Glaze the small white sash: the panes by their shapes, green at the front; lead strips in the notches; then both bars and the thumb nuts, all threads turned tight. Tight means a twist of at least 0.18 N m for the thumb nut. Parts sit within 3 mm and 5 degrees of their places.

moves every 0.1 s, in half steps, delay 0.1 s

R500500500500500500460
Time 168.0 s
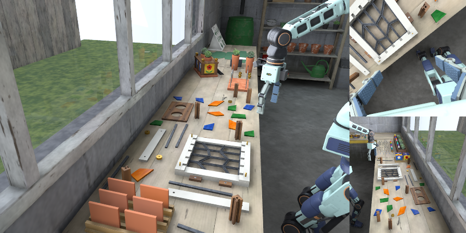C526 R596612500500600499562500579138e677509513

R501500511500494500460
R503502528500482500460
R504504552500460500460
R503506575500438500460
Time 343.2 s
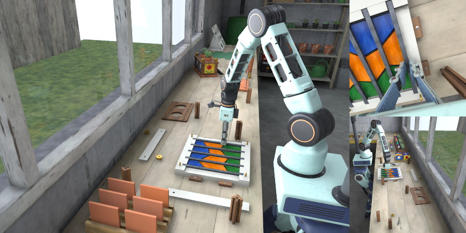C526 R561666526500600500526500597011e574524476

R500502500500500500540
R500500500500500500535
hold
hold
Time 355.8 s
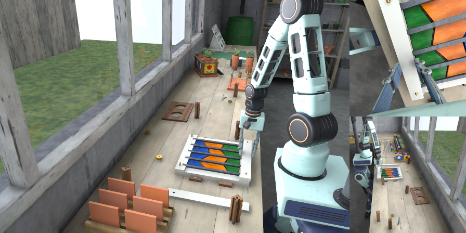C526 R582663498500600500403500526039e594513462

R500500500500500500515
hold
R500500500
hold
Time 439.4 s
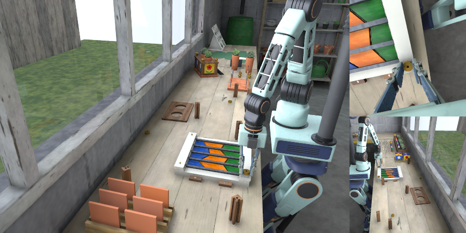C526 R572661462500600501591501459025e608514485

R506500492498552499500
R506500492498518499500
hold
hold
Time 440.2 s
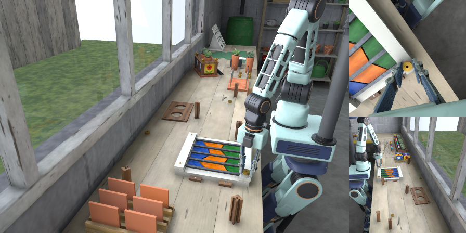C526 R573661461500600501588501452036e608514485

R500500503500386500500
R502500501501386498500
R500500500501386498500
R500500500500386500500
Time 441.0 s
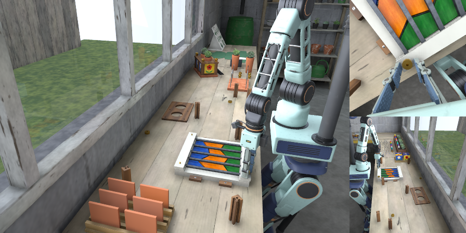C526 R573661461500600500537500593037e601513493

R500500500501386498500
R500500500500388500500
R499500502500386500500
R499500502500386500500
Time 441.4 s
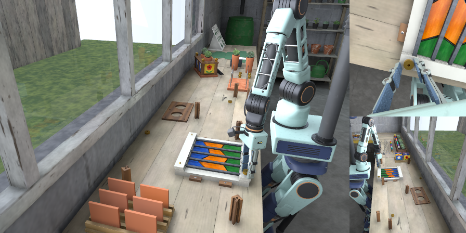C526 R573661461500600500455500589037e598514496

R500500500500386500500
R500500500503386500500
R500500500503388500500
R500500500501386498500
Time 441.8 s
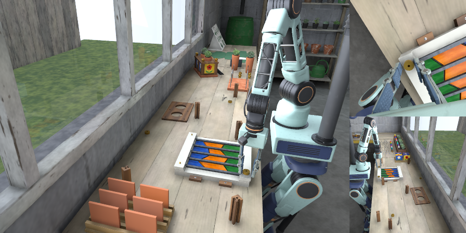C526 R573661461500600501403500525037e594515500

R499500502500386500500
R499500502500386500500
R500502500501386498500
R500500500501388498500
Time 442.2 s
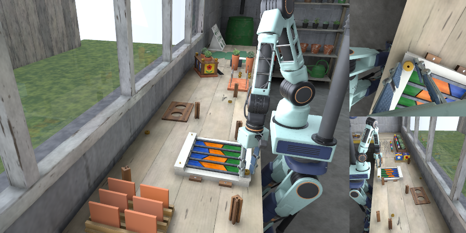C526 R573661462500600501418500443037e589516505

R500500500501388498500
R499500502500388500500
R498500499500388500500
R500500500501386498500
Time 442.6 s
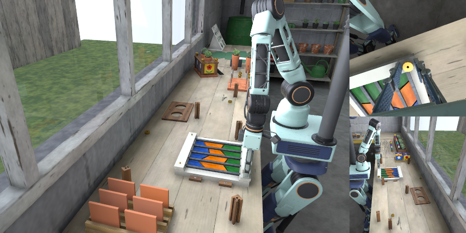C526 R573661462500600500488500401037e583519512

R500500500501386498500e460528540
R499502502501386498500
R499502502500386500500
R500500500500388500500
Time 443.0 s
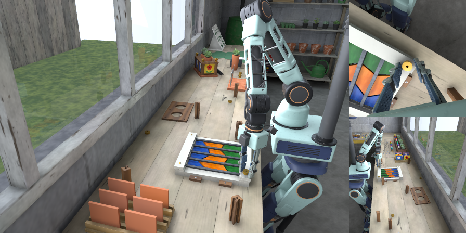C526 R573661462500600501567500426037e574526520

R500500500501396498500
R500500500501412498500
R500500500500446500500
hold
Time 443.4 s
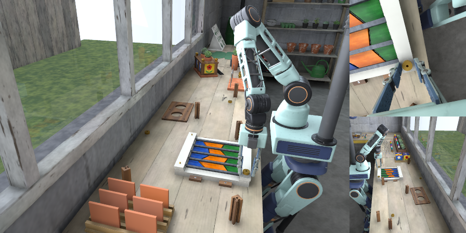C526 R573661461500600500599500488037e568531526

R500500500500498500500
hold
hold
R500500500500524500481
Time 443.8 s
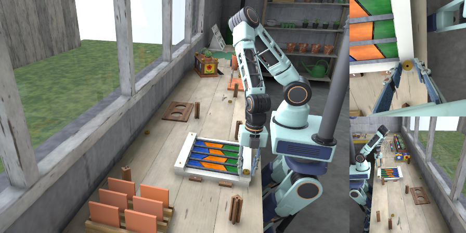C526 R573661462500600500600500491037e568531526

R500500500500550500500
R501500498500580500500
R501500498499600502500
R503500500499610502500
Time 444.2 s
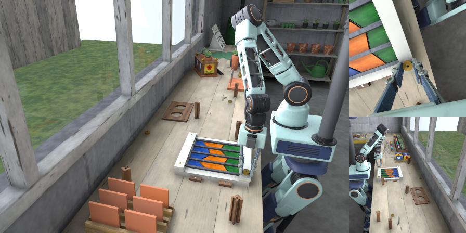C526 R573661462500600501586500449026e573526521

R503500500499614502500
R503500500500612500500
R503500500500610500500
R504500498499614502500
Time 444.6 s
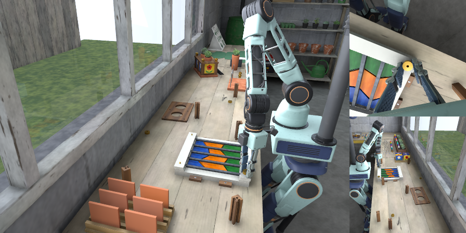C526 R573661462500600500520500402026e581520514

R504500498499614502500
R501500498500612500500
R501500498500612500500
R501500498500612500500
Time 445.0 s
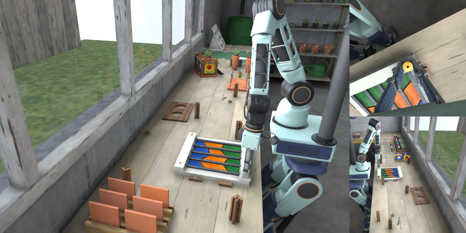C526 R573661462500600500440500420025e588517506

R503500500500612500500
R503500500499612502500
R503500500499612502500
R503500500499612502500
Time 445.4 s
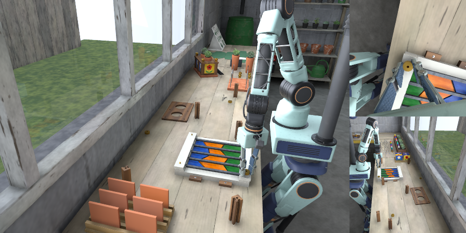C526 R573661461500600500400500492025e593515501

R506500499500612500500
R506500499500612500500
R506500499500612500500
R507500498499614502500
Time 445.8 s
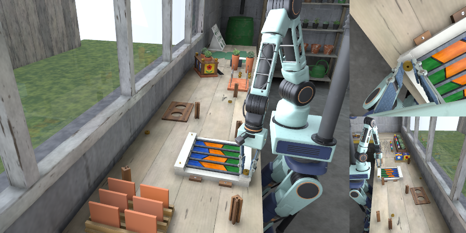C526 R572661462500600501428500569025e597514497

R507500498499612502500
R508500496500612500500
R508500496498612499500
R508500496498612499500
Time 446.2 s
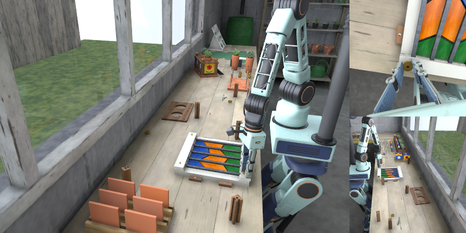C526 R572661462500600501503499600025e601514493

R508500496498612499500
R509500495498612499500
R509500495498610499500
R508500494498602499500
